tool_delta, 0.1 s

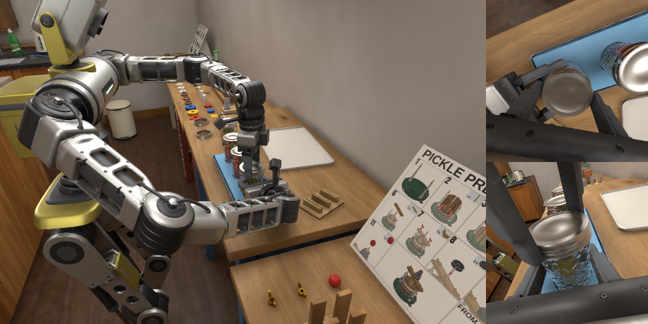R 11 499 744, -33 26 91, 94 0 35, 60. L 11 448 745, 0 100 0, 28 0 96, 72. Base. Camera 1413, -2 50 87, 100 3 0

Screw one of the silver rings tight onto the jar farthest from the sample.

R500499500503500499491 L500499501500500504490 B500500500
